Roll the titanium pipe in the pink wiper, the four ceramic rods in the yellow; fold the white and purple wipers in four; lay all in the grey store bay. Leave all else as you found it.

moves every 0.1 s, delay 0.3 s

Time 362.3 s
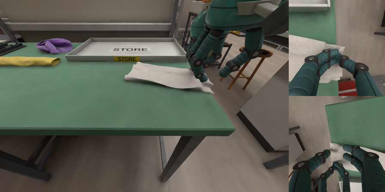C543 R539526300514598513401513508028t500477645i512521647m488522647e583419276 L544537327512599501599488490000t500503645i512496645m488496646e480466280 E500543

Lt500508501m500492501
Lt500501500i500498500m500498500
hold
hold
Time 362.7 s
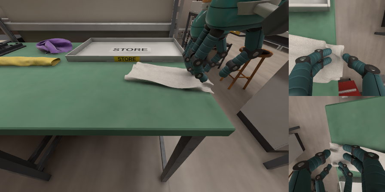C543 R539526300514598513401513508028t500477645i512521647m488522647e583419276 L544537327512599501599488490027t500523645i512479647m488479646e480466280 E500543

L501499500
L501498500
L501497500
L501495500
L500493500
L497489501
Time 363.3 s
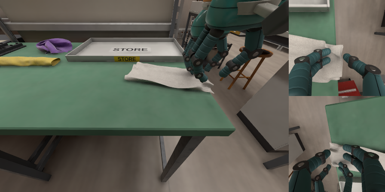C543 R539526300514598513401513508028t500477645i512521647m488522647e583419276 L544537327512599501599488490028t500523645i512478647m488478647e480466280 E500543

L495486502
L496490501
L498497500
hold
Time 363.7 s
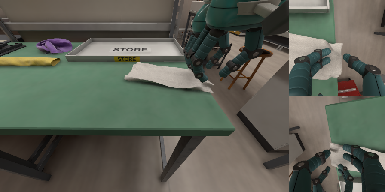C543 R539527300514598513401513508028t500477645i512521647m488522647e583419276 L544534327512599501599488490028t500523645i512478647m488478647e479464281 E500543

hold
L492499502500500501500
L484498503
L475498504500501502500
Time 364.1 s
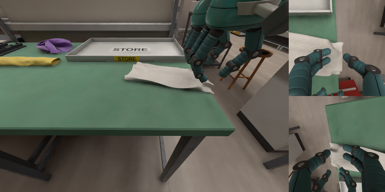C543 R539527300514598513401513508028t500477645i512521647m488522647e583419276 L543531327512599501599488490028t500523645i512478647m488478647e477462282 E500543

L470498504500502503500
L467498504500502503500
L467499504500501503500
L467500504500501503500
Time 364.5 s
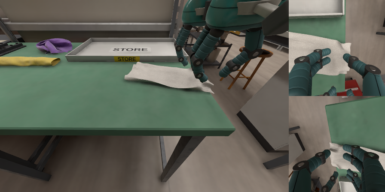C543 R539526300514598513401513508028t500477645i512521647m488522647e583419276 L534530329510600501599490489028t500523645i512478647m488478647e471460285 E500543

L467500503499502503500
L467503502499502503500
L468506501500502503500
L468509501500503502500
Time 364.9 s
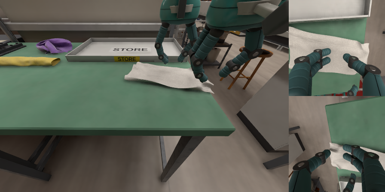C543 R539526300514598513401513508028t500477645i512521647m488522647e583419276 L520530330506600501599495487028t500523645i512478647m488478647e458457288 E500543

L470511502500503502500
L476510501500502502500
L485507500500501502500
L492504500
